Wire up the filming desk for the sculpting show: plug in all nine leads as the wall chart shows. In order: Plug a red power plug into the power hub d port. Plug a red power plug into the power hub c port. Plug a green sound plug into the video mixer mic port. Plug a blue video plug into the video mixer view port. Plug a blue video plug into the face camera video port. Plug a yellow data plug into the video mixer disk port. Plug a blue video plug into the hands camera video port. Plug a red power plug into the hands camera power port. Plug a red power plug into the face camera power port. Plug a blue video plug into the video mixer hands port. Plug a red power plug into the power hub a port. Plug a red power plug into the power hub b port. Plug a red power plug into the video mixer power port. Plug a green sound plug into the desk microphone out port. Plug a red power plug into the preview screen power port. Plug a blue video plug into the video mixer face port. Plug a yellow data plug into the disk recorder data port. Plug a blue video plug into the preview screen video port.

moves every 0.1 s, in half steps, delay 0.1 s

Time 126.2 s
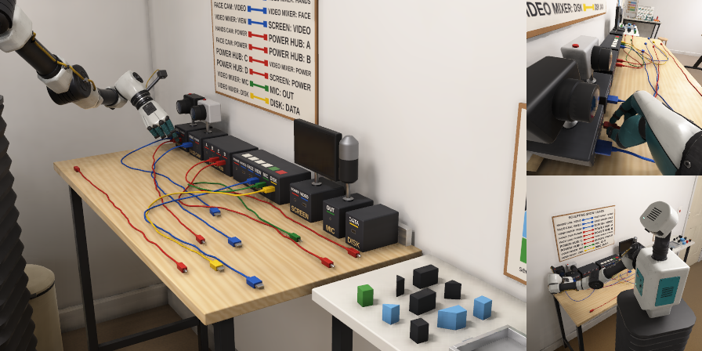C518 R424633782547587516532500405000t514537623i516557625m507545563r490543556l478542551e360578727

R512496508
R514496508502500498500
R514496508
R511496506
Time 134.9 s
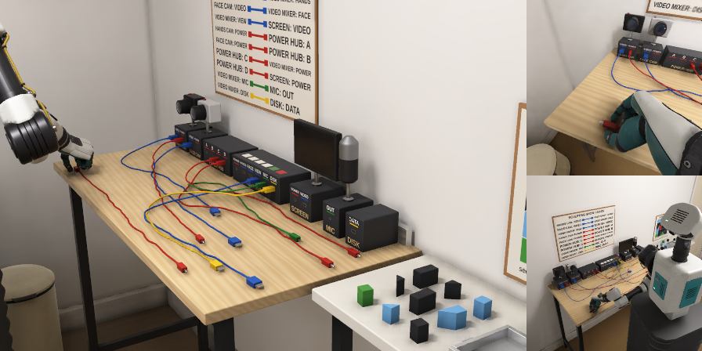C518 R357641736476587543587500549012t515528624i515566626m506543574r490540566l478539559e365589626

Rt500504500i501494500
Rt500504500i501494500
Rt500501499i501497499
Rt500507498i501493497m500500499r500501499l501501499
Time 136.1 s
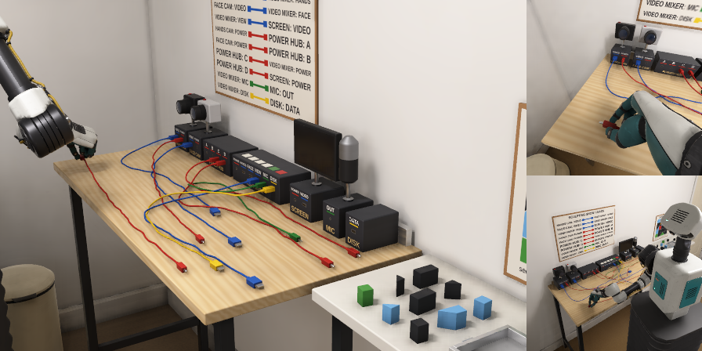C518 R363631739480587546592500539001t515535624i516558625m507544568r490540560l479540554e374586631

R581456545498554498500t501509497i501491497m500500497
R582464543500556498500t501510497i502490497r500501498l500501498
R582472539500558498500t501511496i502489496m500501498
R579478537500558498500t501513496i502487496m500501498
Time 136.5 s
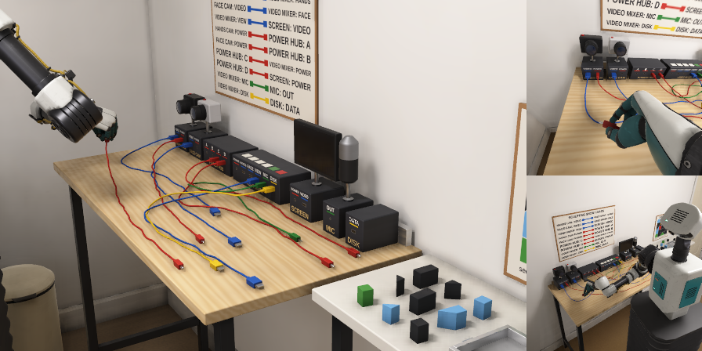C518 R383621749501587549600501497000t515536624i516558625m507544564r490541557l478541552e385582653

R579482535498558498500r499501499
R576486531498556500500i502487495
R576490528500556500500t502512496
R573492522500556498500
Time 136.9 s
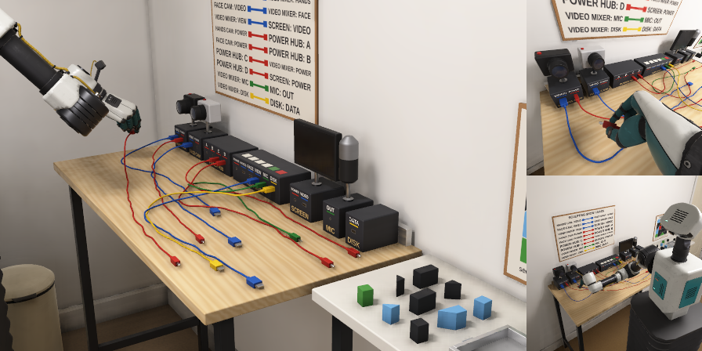C518 R399618755518587545592501461000t515536624i516558625m507545563r490542556l478542551e384583666

R570496516498556498500
R569500512498554498500
R570508506500552500500
R573518498500548500500
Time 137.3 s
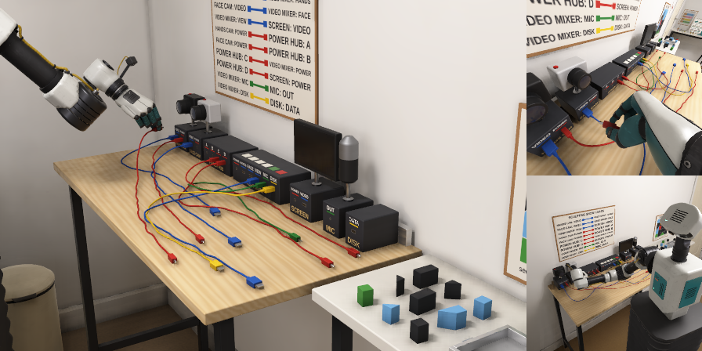C518 R415618759535588533569500428000t515536624i516557625m507545563r490542556l478542551e379584682

R571532486500534498500
R559548480500516498500
R543552480
R527548491
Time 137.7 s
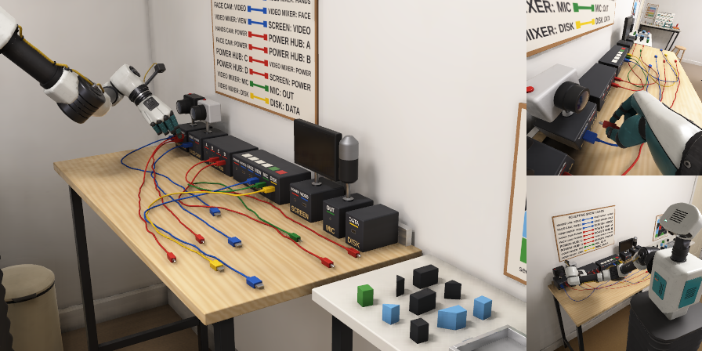C518 R431625757542588523549499413000t515536624i516557625m507545563r490542556l478542551e377581691

R514532498
R502512502
Rt502511496i502490496r500501499
R498496498t501506498i501495498
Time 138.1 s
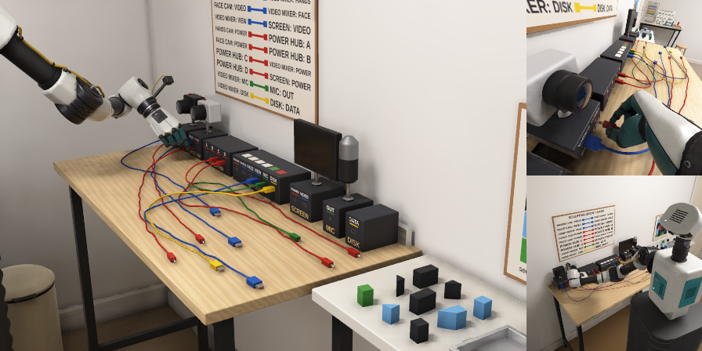C518 R435633756542588523549499413001t515536624i516557625m507545563r490542556l478542551e374582692

Rt501505499i500496499m500500501r500501500
Rr500500501l501500501
Rm500500502
Ri501493498r500499501
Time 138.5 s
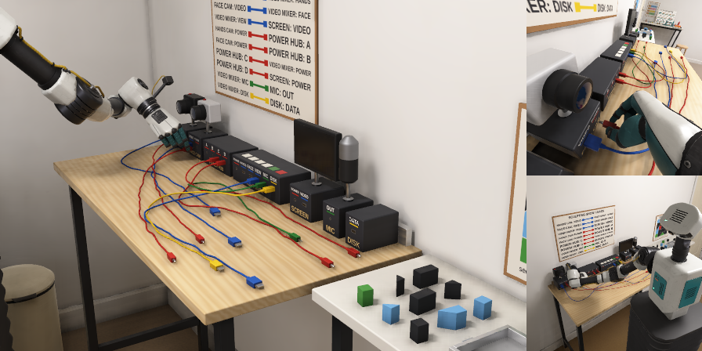C518 R435633756542588523549499413001t515536624i516559626m507545564r490543557l478542551e375582692

hold
hold
hold
R499494496
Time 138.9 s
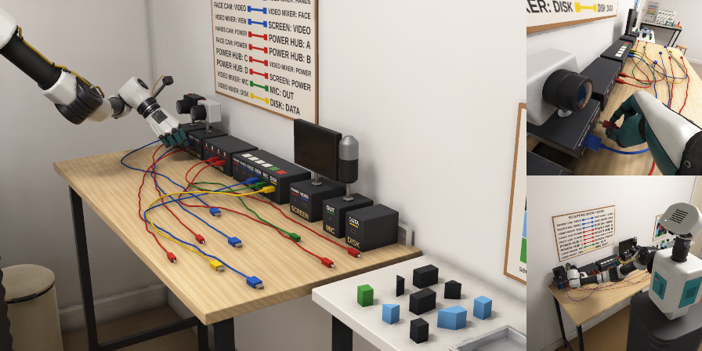C518 R435633756542588523549499413001t515535624i516558625m507545565r490542557l479542552e375582692

hold
hold
hold
R502496500502500498500
R504496499503500495500
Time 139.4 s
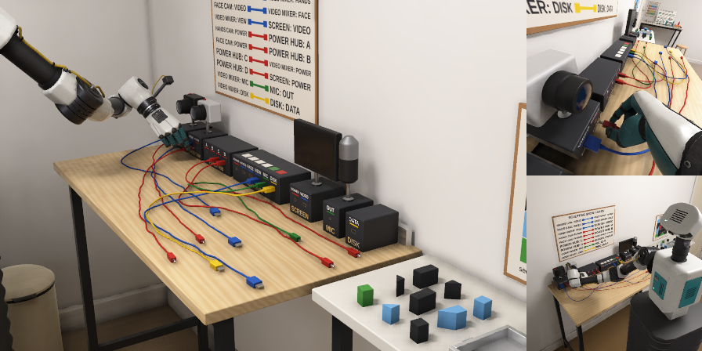C518 R435633756542588523549499413001t515535624i516558625m507545565r490542557l479542552e375582692

R504496499
R502496500
R502496502
R503496504
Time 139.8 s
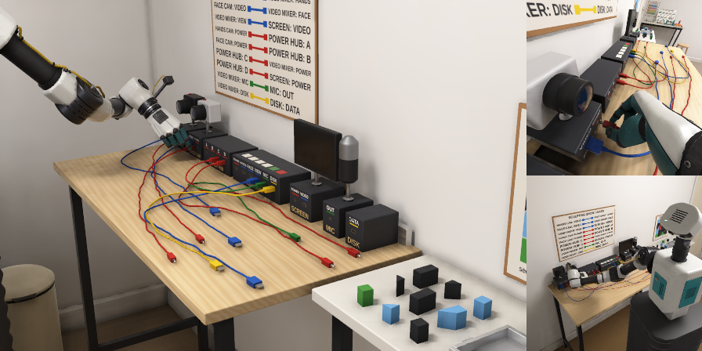C518 R436633756544586524549500413001t515535624i516558625m507545565r490542557l479542552e375582692

R505496503
R504496501
hold
hold
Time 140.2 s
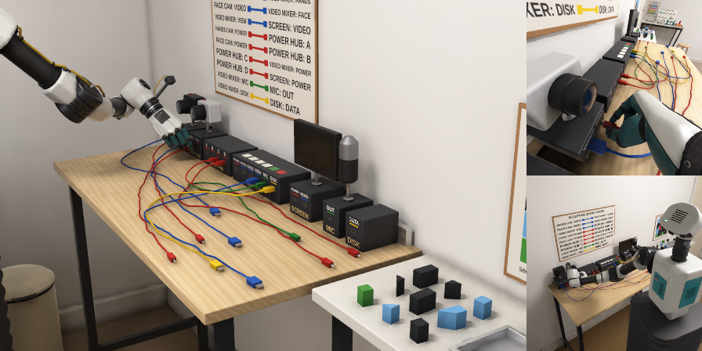C518 R437633757544587524549500413001t515535624i516558625m507545565r490542557l479542552e374582693

hold
hold
hold
R500496500500502500500t502511497i502490497l500499501
R498496500500504500500t502517494i503484494
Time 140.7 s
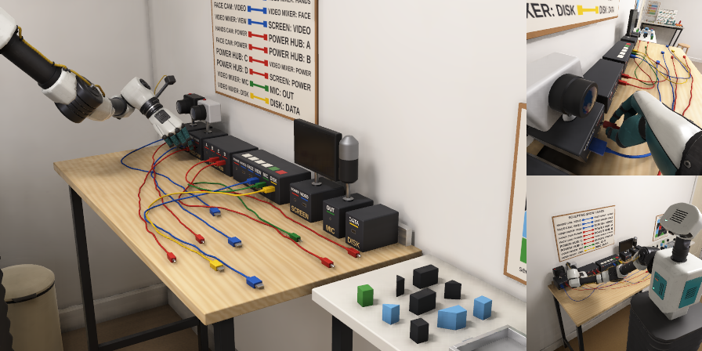C518 R437633757544586524549500413001t515535624i516558625m507545565r490542557l479542552e374582693

R499496504500508500500t503521491i504479491m500500499l500500499
R503496508500512500500t504523490i504476489r500501499
R506496509500514500500t503519492i502478491m500500498l500501499
R506498511502510498500t505521491i503475488r500501499
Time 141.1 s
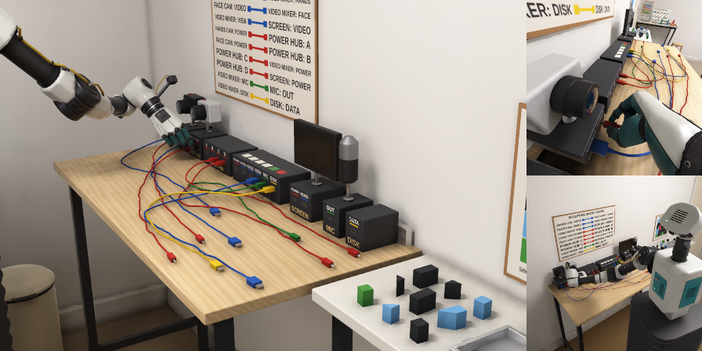C518 R438633757545587521544500410000t514538623i518559626m507545564r490542557l478541552e372581697

R508498511502506498500t506523490i501472486
R508498511t510524489i500469484
R508498509t512526488i505470485
R510498508t513526488i505471486
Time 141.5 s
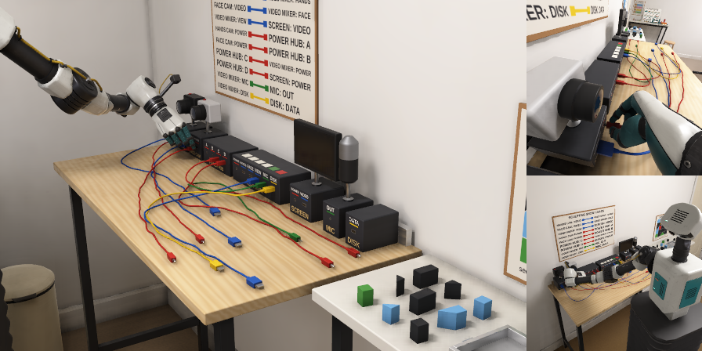C518 R439633758547586519538499408000t509539622i516558625m507545563r490543556l478542551e369578704

R510498508t514526488r500500499
R507500507
hold
R505498505
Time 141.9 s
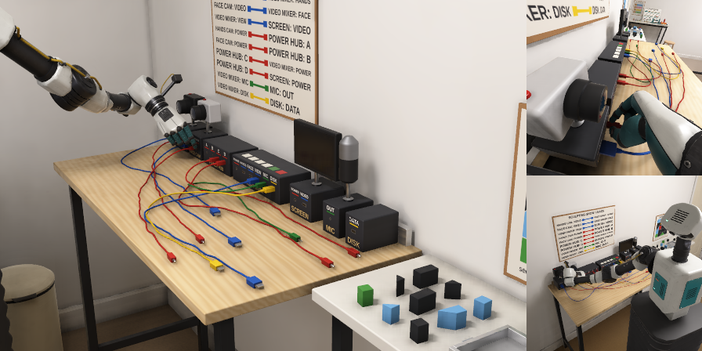C518 R440633759547586519538499408000t509539622i517559626m507545563r490543556l478542551e369577706

hold
R503498504t508513495i502484494
R496498499t501500500i500499500
R493498497t500498500i500502500
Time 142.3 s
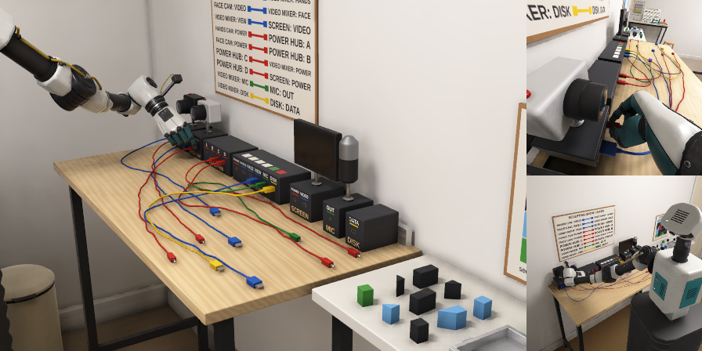C518 R440633759547586519538499408000t510539622i517559626m507545563r490543556l478542551e369577706

Rt500496500i500504500
R491486495496496501500t501489500i499510499m500500502r500499502l500499501
R480470491492488501500t504487501i499511499m500499507r500497503l500500503
R472458489484476501500i499506500m500498507r500499505l500499504
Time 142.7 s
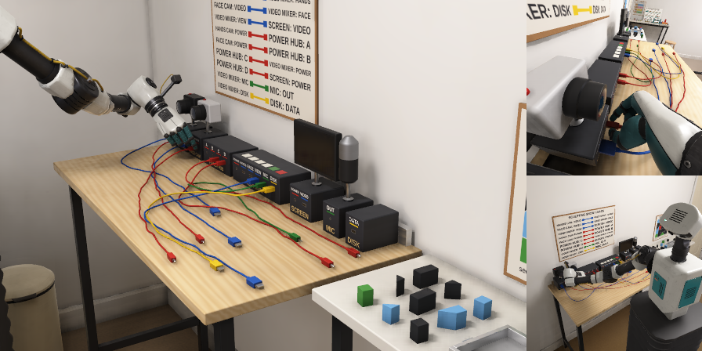C518 R439632759547587519539499408006t510533623i517564626m507545563r490543556l478542551e370578703

R467462487476464502500t503496501m499499507r500499503
R468468489470458503500t502499501m499500505r500500502l501498504
R466472494468454501500r500500502
R467476496468454501500r500500502l501499503
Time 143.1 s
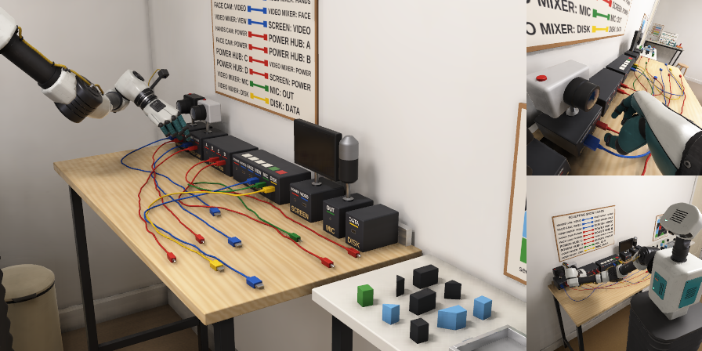C518 R432624757540590514564483425018t514524624i516571626m506543573r490541561l478540557e375583690

R465480496468454501500t501500500m500500501r500500502
R465480496468454501500r500500502l500500502
R463484496468454501500i499499500r500500502
R463484498468454501500r500500502
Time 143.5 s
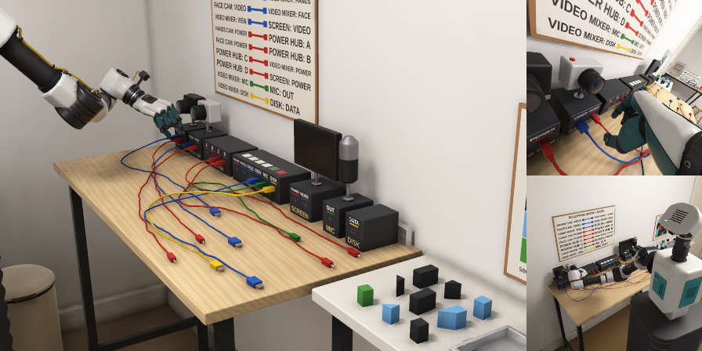C518 R425621756536593505585470456018t515524624i516571626m506543574r490541564l479539559e377585683

R463488498466456504500
R463488498468456503500
R461490499468454503500
R459488499468452501500
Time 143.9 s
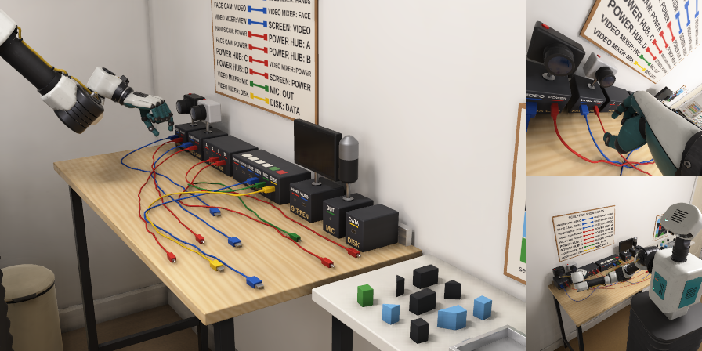C518 R417619755534594494594465494018t515524624i515571626m506543574r490541566l478539560e378586677

R459490499468454501500
R457492499468454501500
R455492500468454503500
R453494498468454503500
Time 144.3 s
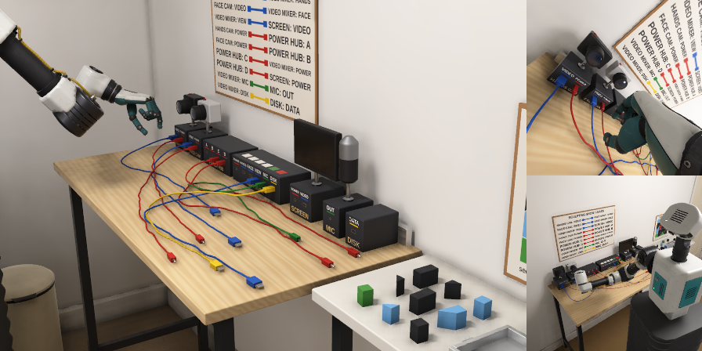C518 R410617755537592485590469530018t515524624i515571626m506543574r490541566l478539560e379586674

R451494498468454501500
R449496499468454501500
R443496500468454503500
R435498499468456503500
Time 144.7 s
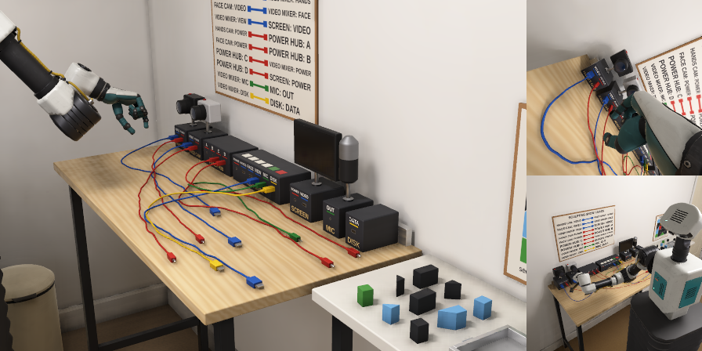C518 R400616754542588477574481564018t515524624i515571626m506543574r490541566l478539560e377588671

R427500498470456501500
R412506497476466502500
R398514495
R398520497
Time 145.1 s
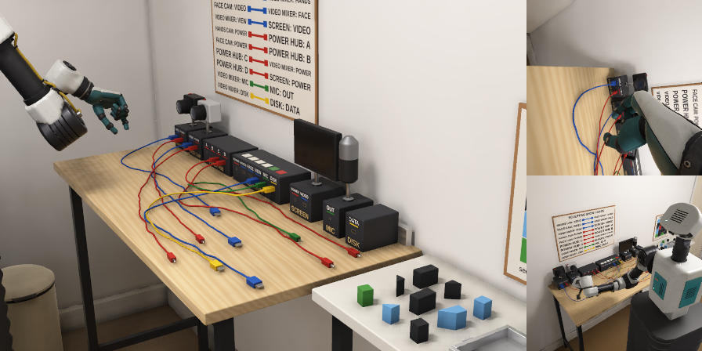C518 R385617753548583472551499586018t515524624i515571626m506543574r490541566l478539560e366595670

R412526497
R443520498
R475510498
R496502499500500500500
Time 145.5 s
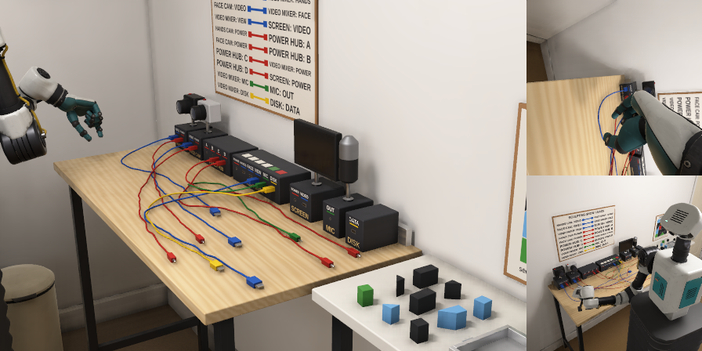C518 R366622753548583472550500586018t515524624i515571626m506543574r490541566l478539560e342604670

hold
hold
hold
hold
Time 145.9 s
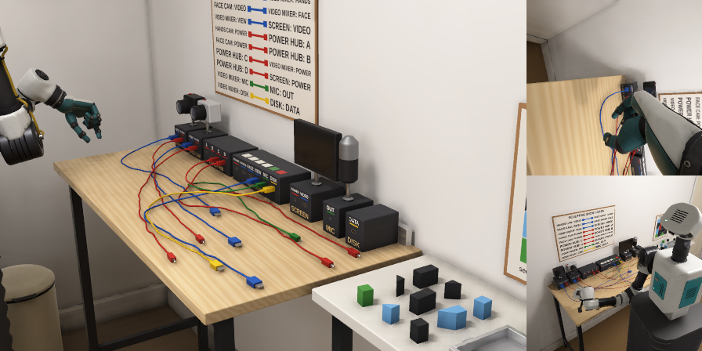C518 R367622753548583472550500586018t515524624i515571626m506543574r490541566l478539560e342604670

R498498500
R498498500
hold
hold
B499499499
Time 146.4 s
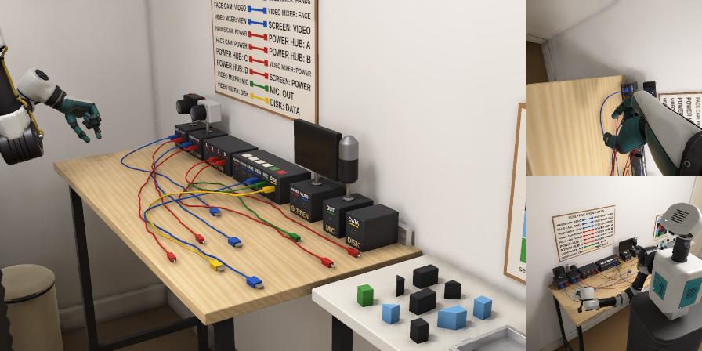C518 R366623753548583472550500586018t515524624i515571626m506543574r490541566l478539560e342604670

B496496495
B492492490
B489488484
B485484479
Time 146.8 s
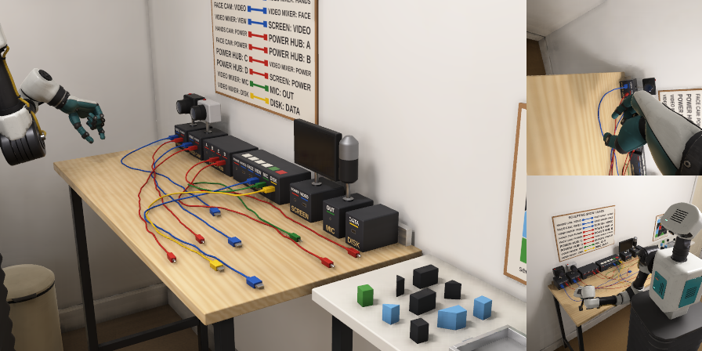C518 R373622748548583470553500585018t515524624i515571626m506543574r490541566l478539560e347604666

B481480474
B478478470
B476475467
B473472463
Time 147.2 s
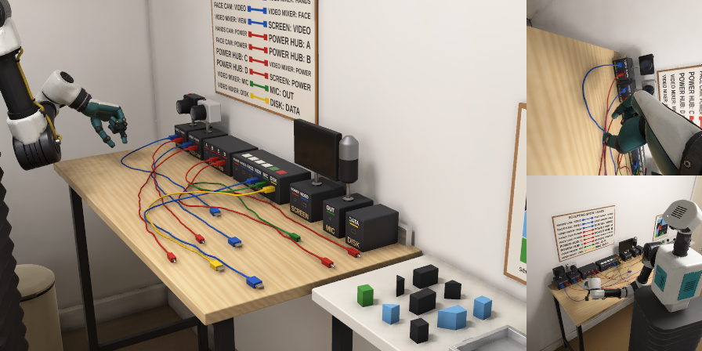C518 R391623735545583467559500581018t515524624i515571626m506543574r490541566l478539560e357604657

B470470460
B469470459
B468468457
B468467456
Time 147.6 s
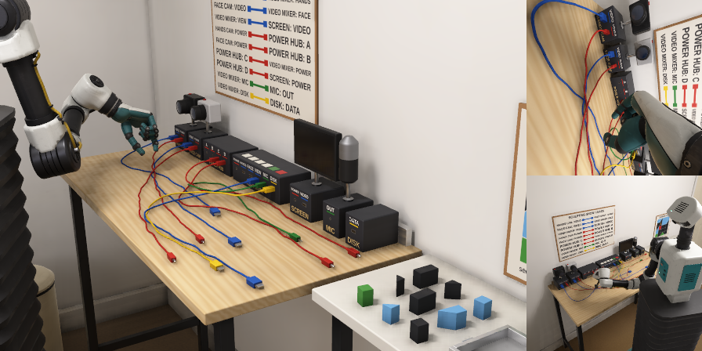C518 R417623712541583462569500573018t515524624i515571626m506543574r490541566l478539560e373604639

B469468457
B469469458
B470470459
B472472462
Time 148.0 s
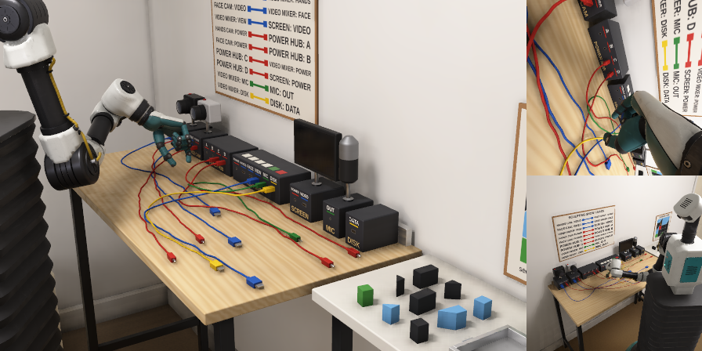C518 R442623683535583457578500563018t515524624i515571626m506543574r490541566l478539560e388604617

B474474466
B477477469
B480480473
B483482477
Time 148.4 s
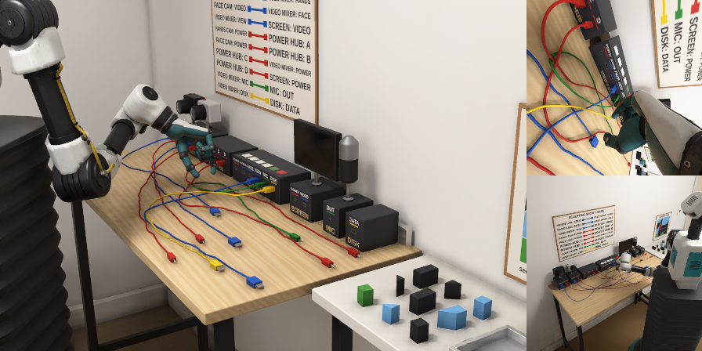C518 R458622658531583453584500555018t515524624i515571626m506543574r490541566l478539560e398604597

B488486483
B492491488
B495495493
hold
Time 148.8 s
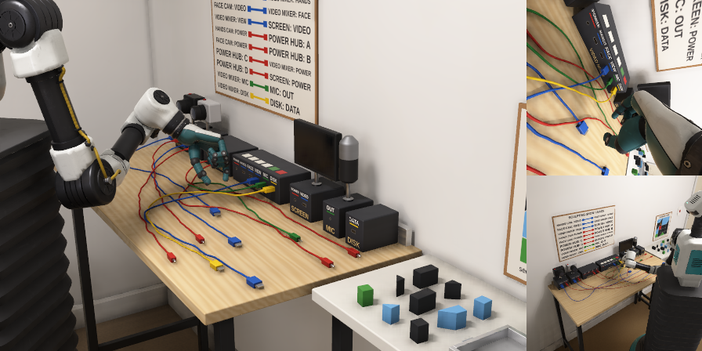C518 R465623645528583452586500550018t515524624i515571626m506543574r490541566l478539560e403604586

hold
hold
hold
hold
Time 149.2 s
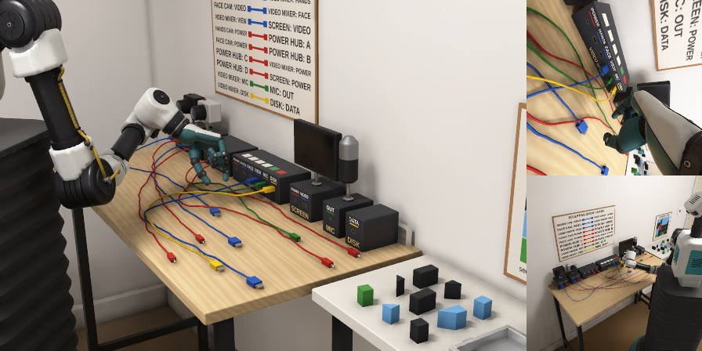C518 R465622646528583452586500550018t515524624i515571626m506543574r490541566l478539560e403604585

hold
hold
hold
R485512505
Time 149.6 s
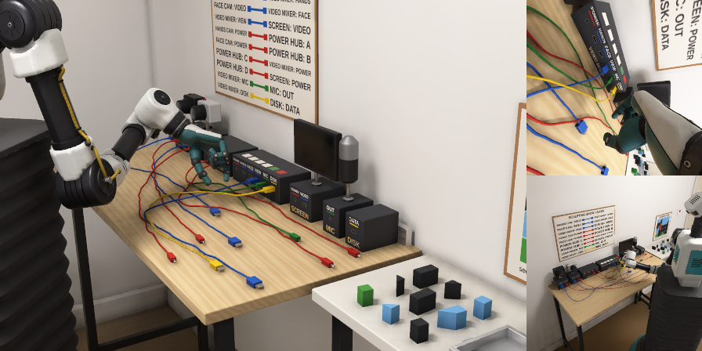C518 R465622645528583452586500550018t515524624i515571626m506543574r490541566l478539560e403604585

R475526508
R477534506498502500500
R486532502
R492520499
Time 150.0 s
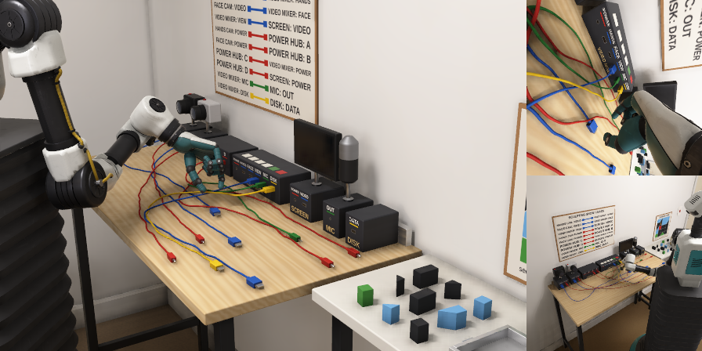C518 R461629647528583451587500549018t515524624i515571626m506543574r490541566l478539560e398605586

hold
hold
hold
hold
R501518496500510498500
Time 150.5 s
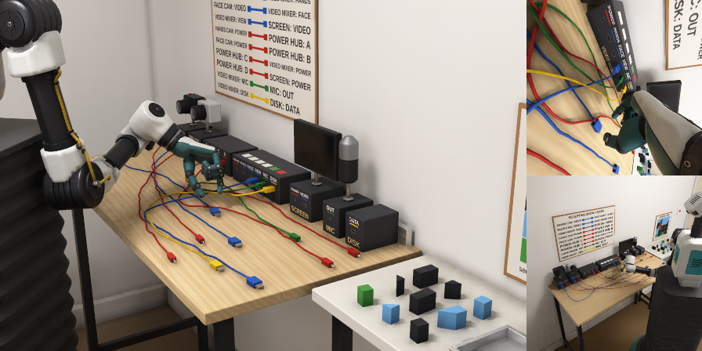C518 R461630646528583451587500550018t515524624i515571626m506543574r490541566l478539560e397605586

R506538489500520498500
R505544491500520500500
R503536495500514500500
R500524498
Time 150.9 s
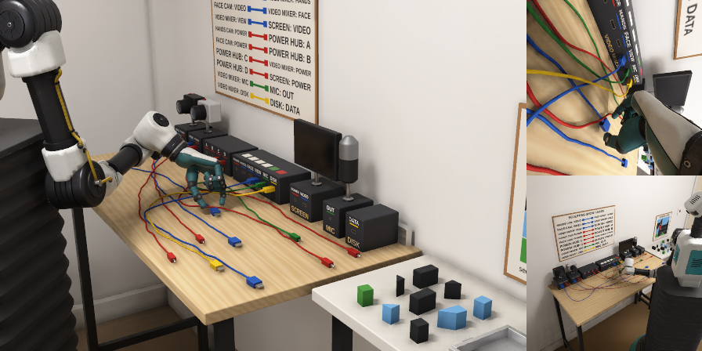C518 R462638645522582448592500539018t515524624i515571626m506543574r490541566l478539560e398605587

R498510498
hold
hold
R498498500
hold
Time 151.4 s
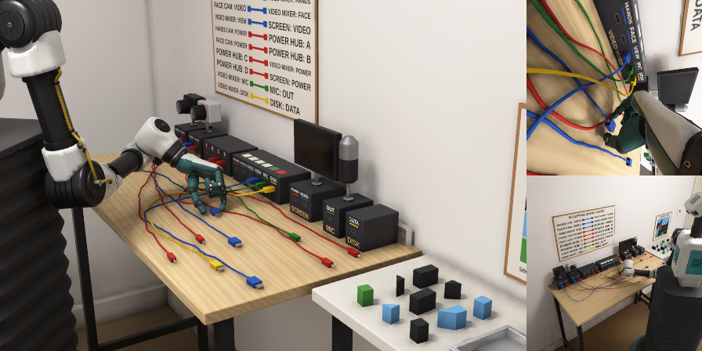C518 R462641644521582447593500538018t515524624i515571626m506543574r490541566l478539560e398605587

Ri500499499
R498498500
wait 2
R500498500
hold
R498498500
